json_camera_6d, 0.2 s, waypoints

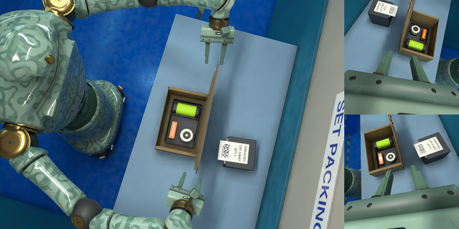R 65 214 993, 26 -52 81, 95 29 -12, 42. L 151 -194 1066, -3 83 56, -99 -9 8, 42. Base. Camera 1241, -1 -19 -98
{"right": {"position": [0.065, 0.214, 0.993], "rotation": [0.174, -0.804, -0.568, 0.950, 0.289, -0.117], "gripper": 0.042}, "left": {"position": [0.151, -0.194, 1.066], "rotation": [-0.112, 0.555, -0.824, -0.993, -0.087, 0.076], "gripper": 0.042}, "base": [0.000, 0.000, 0.000]}

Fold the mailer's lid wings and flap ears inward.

{"right": {"position": [0.075, 0.190, 0.997], "rotation": [0.181, -0.809, -0.559, 0.948, 0.294, -0.119], "gripper": 0.042}, "left": {"position": [0.150, -0.164, 1.062], "rotation": [-0.113, 0.555, -0.824, -0.993, -0.087, 0.078], "gripper": 0.042}, "base": [0.000, 0.000, 0.000]}
